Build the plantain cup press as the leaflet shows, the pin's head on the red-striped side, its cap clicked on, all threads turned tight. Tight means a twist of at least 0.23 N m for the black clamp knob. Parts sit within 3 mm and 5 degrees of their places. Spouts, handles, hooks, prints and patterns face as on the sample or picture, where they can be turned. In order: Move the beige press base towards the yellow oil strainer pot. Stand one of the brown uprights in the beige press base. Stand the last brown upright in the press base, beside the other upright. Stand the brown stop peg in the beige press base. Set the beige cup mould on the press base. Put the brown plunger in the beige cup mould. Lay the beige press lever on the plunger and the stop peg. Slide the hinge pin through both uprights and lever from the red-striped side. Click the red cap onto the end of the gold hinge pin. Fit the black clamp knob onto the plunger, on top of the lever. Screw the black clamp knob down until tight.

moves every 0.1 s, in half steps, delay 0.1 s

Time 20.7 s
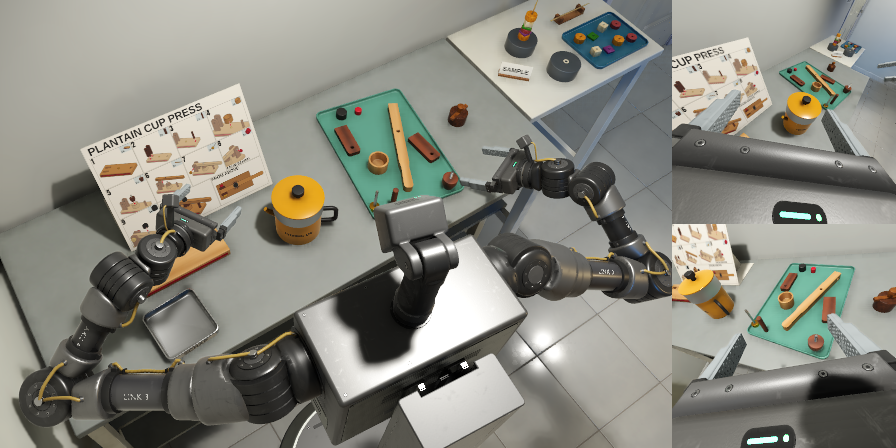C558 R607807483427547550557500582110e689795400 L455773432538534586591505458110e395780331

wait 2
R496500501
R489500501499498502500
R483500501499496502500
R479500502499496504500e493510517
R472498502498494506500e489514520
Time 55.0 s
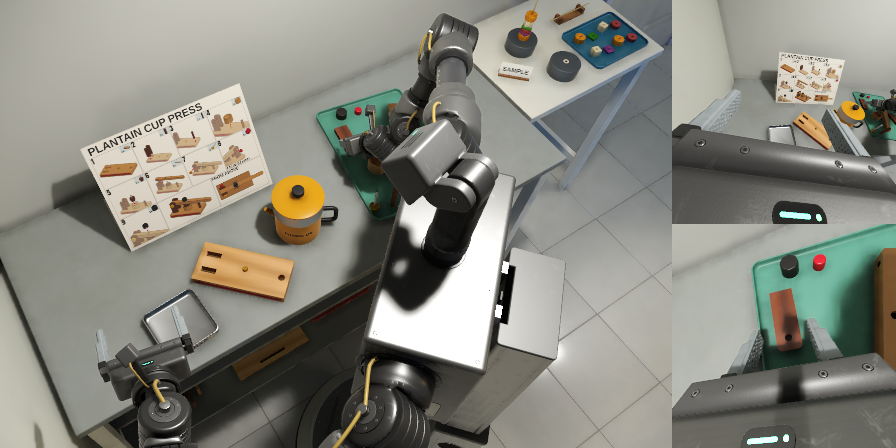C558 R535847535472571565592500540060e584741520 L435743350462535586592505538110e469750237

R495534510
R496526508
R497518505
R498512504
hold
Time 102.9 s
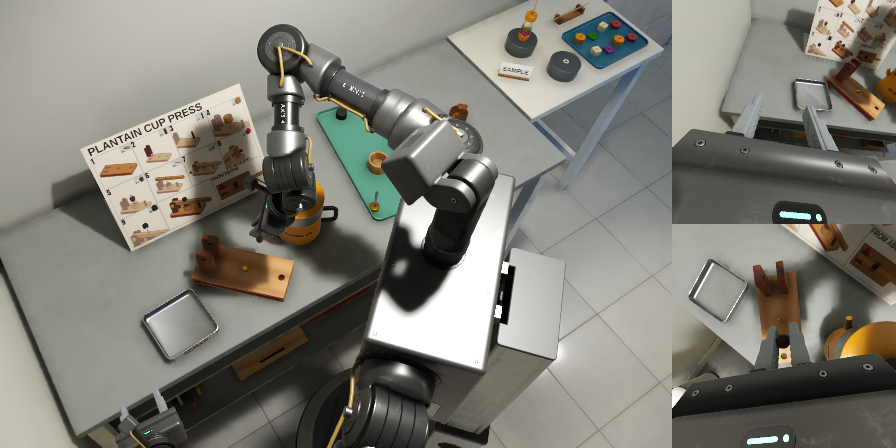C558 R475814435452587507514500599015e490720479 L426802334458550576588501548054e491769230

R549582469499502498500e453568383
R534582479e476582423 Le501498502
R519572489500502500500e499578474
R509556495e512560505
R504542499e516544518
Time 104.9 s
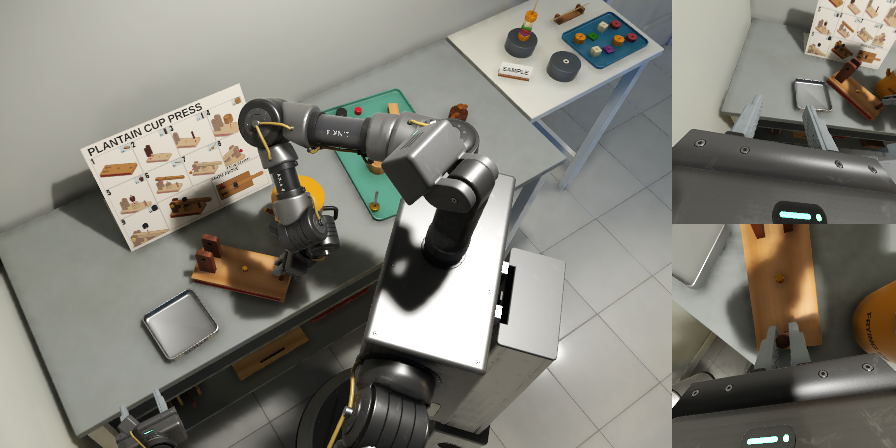C558 R486842427452587507515500599015e484747462 L426802334458550576588501548054e491769230

R501514502e511518517
R501516502e513518515
R501518502e516522518
R501520502e519526523
R501522502e521528524
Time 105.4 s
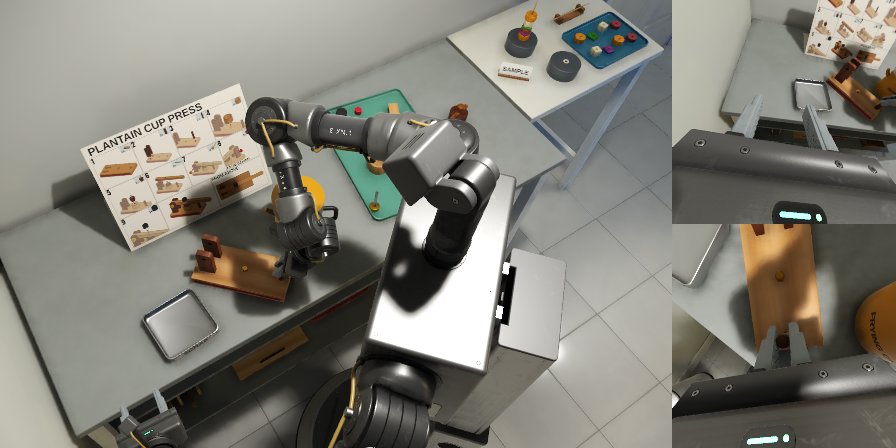C558 R486844427451587507515500599015e487751466 L426802334458550576588501548054e491769230

R501520502e522528523
R501520502e522528523
R501520502e522526520
R501518502e521524519
Re517524514
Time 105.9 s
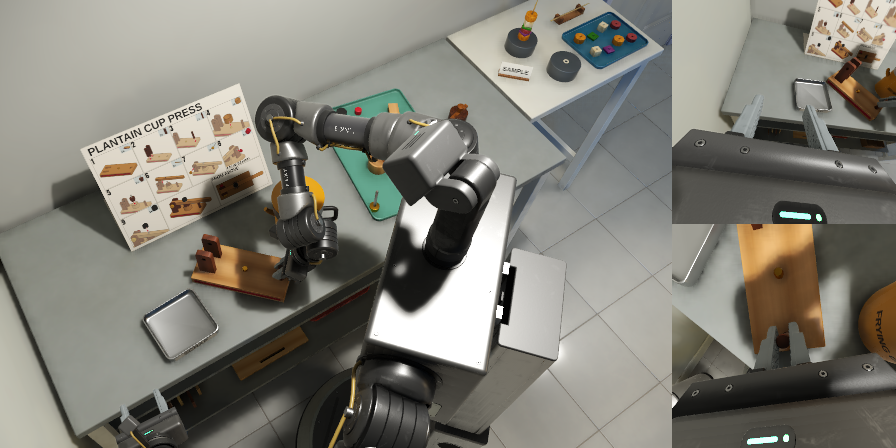C558 R486847427452587507515500599015e491756472 L426802334458550576588501548054e491769230

R501518502
hold
hold
hold
R501512502
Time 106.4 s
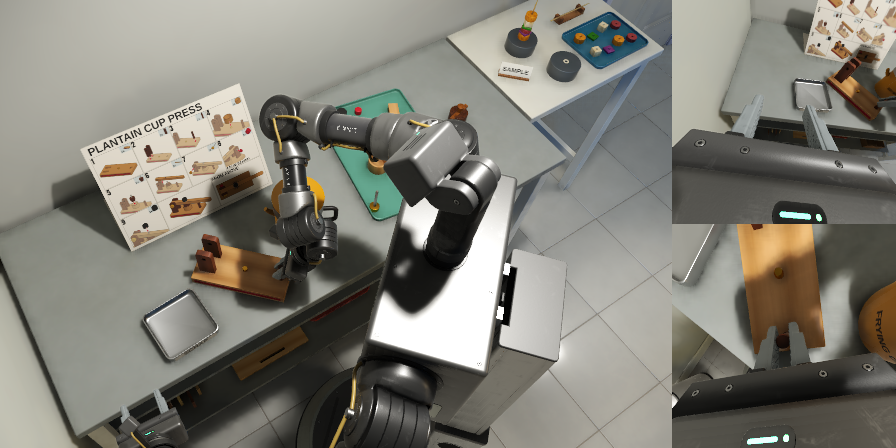C558 R486847427452587507515500599015e493757473 L426802334458550576588501548054e491769230

R501506502
R501502502
R501500502502500499515
hold
R500500500500500500500
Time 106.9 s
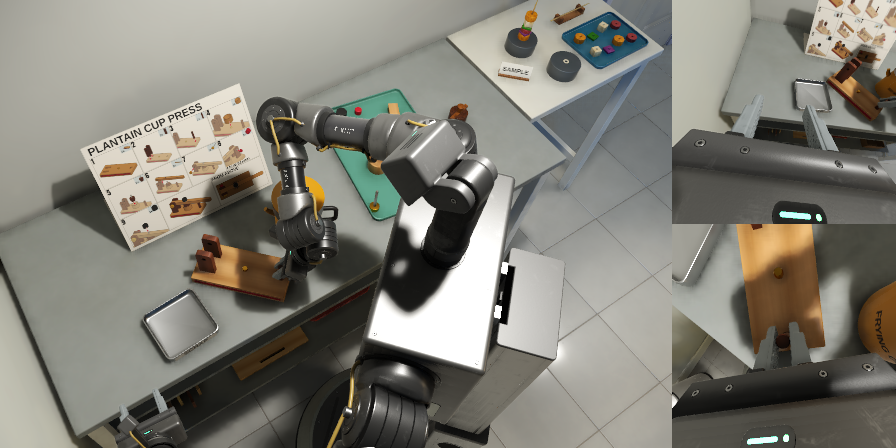C558 R486847427452587507515500599023e492758472 L425802334458550576588501548054e491769230

R500500500
hold
R502494499
R504484499
R507470496e468470459
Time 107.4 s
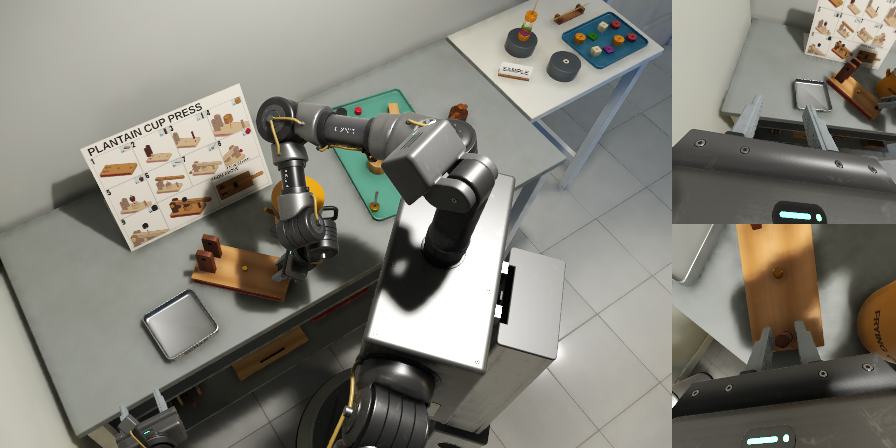C558 R486846427452587507515500599030e492757472 L426802334458550576588501548054e491769230

R509458498e451446436
R509446498e439424410
R507438502e442406397
R499432511502502499500e463402435
R487430522502504499500e488410502
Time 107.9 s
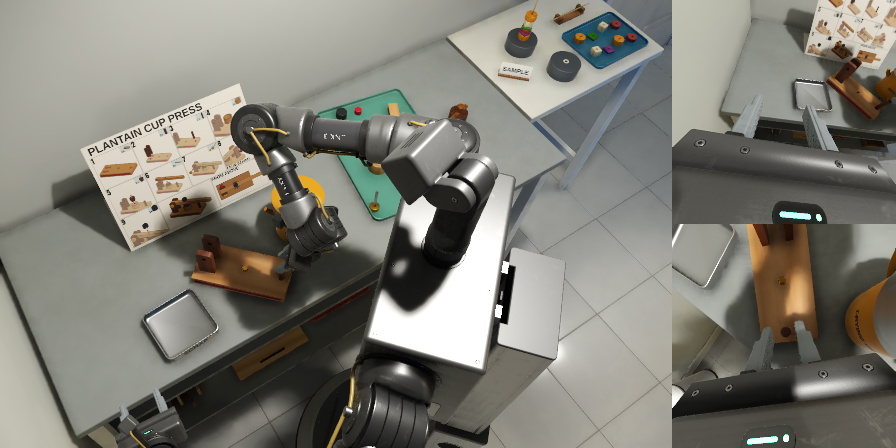C558 R488833427452587507515501599030e480742454 L425802334458550576588501548054e491769230

R470434536502508499500
R455436552500510500500
R443446569500510500500
R442456580499510498540
R451466591499512498540 L500500500
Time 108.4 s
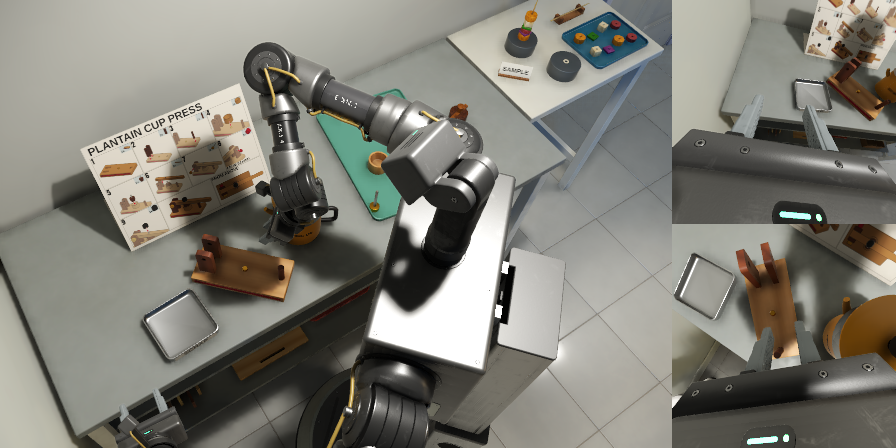C558 R478817439453588511522499597030e487722473 L426802334458550576588501548054e491769230

R464470599500512500540
R486478604501510502540
R507484607501510502500e612492591
R525486610500510500500
R539488608500510500500
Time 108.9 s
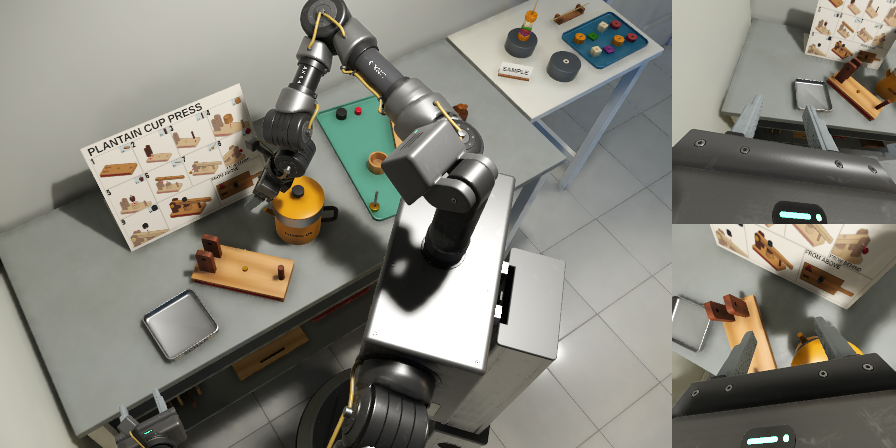C558 R473811465455588516532499595078e514718504 L425802334458550576588501548054e491769230

R551492603500510500500
R559494600501510502500
R566496593501510502500
R572498588501510502500
R578498583500510500500
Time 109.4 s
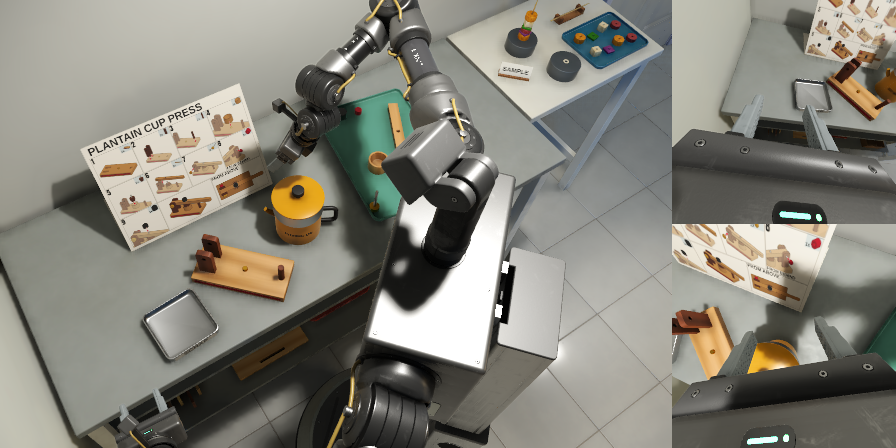C558 R487809491456587520540499591078e550721520 L425802334458550576588501548054e491769230

R583500579500510500500
R589502574501510502500
R593504566501510502500
R599506558501512502500
R602508552501512502500
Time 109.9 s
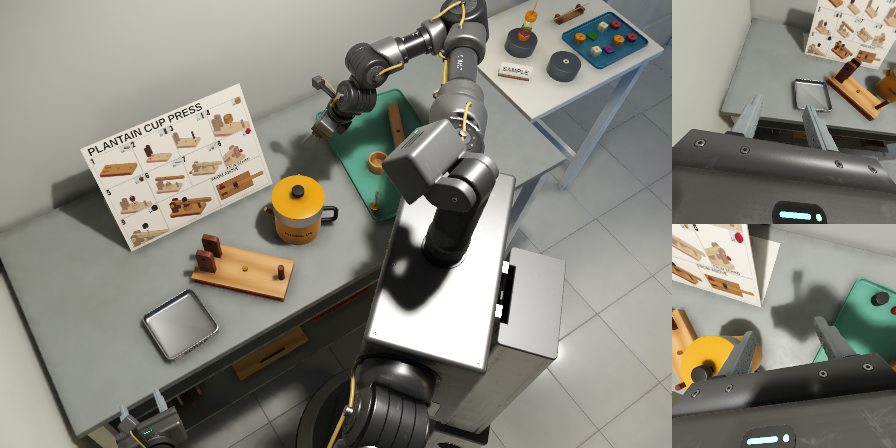C558 R510809510457587524548500588078e589728521 L426802334458550576588501548054e491769230

R604510543501512502500
R607516533501514502500e624526436
R606524517501516502500e615530428
R602532503501516502500e606532423
R595546488503518503500e592534419
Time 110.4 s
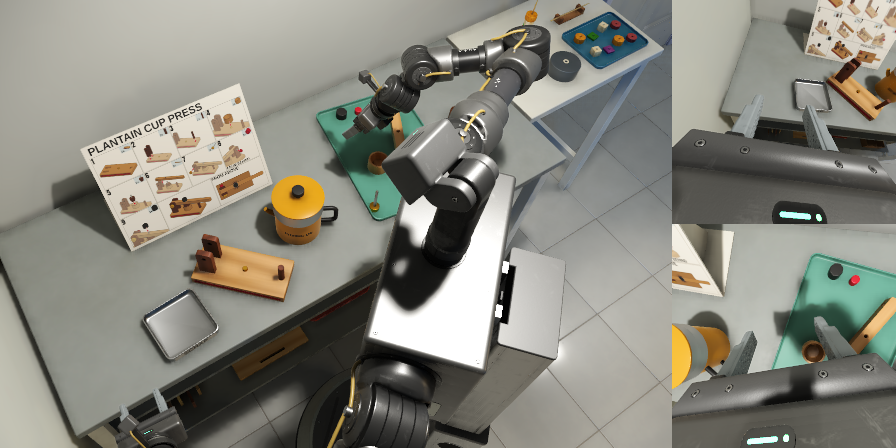C558 R537814519459586530559500581078e623735506 L426802334458550576588501548054e491769230

R583558480503518503500e582546417
R565568484503516503500e565562419
R544574494501512502500e544572428
R527570504500508503500
R515560508
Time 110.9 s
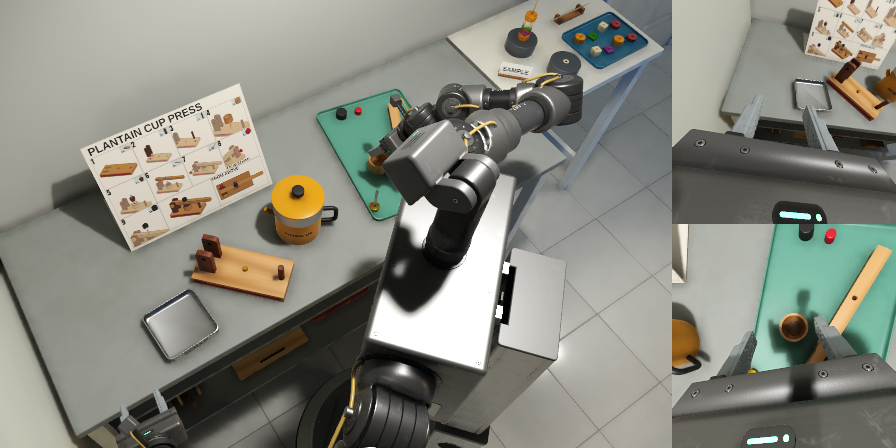C558 R554830516462585537569500572078e641749486 L426802334458550576588501548054e491769230

R508540509500502500500
R502522506
hold
R500502500
hold
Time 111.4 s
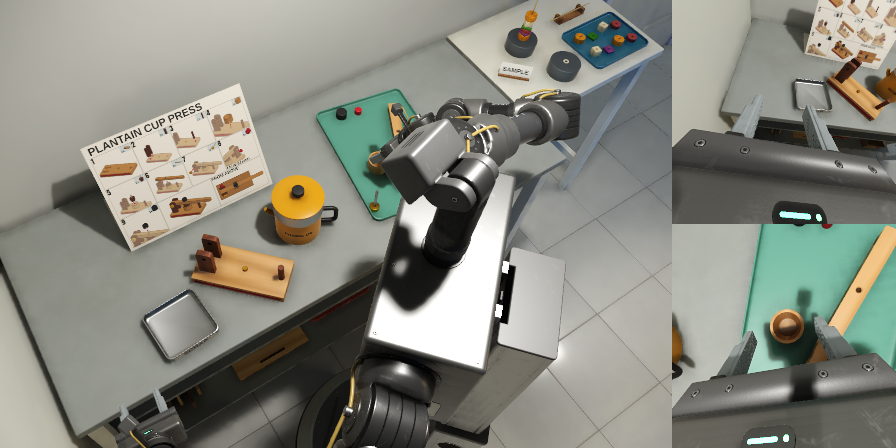C558 R556838517462585537570500571078e642756481 L425802334458550576588501548054e491769230

hold
hold
hold
R500500503
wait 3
R498506501
R497516503
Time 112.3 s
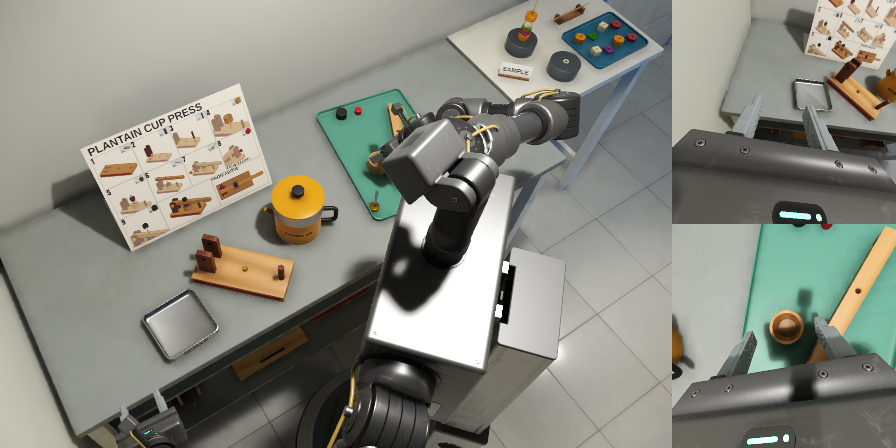C558 R556838518462585537570500571078e642756481 L426802334458550576588501548054e491769230

R494530505e492534491
R491542508e491564471
R491546511e488580455
R491542508e484578453
R494534505e485562460
